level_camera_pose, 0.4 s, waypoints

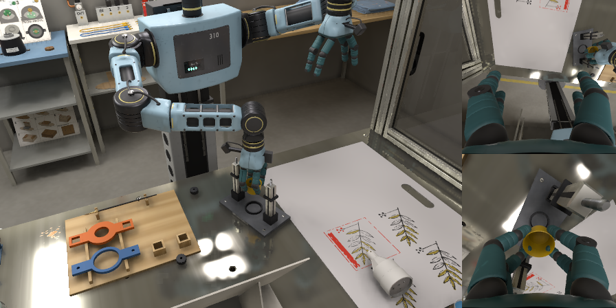R 39 687 829, 0 100 1, 34 -1 94, 22, tips 19 -19 130, 19 20 130, -19 19 130, -19 -20 130. L 261 388 972, 0 100 0, -87 0 -49, 112, tips 19 66 131, 19 -66 131, -19 -66 131, -19 66 131. Base. Camera 794, -2 57 82, 100 4 0
R510672457500600501534499594022t500500500i500500500m500500500r500500500 L565597493500600500413500451112t500500500i500500500m500500500r500500500 B500500500

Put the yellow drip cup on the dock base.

R510687457501600501534499594008t499508498i500485496m500487495r500515495
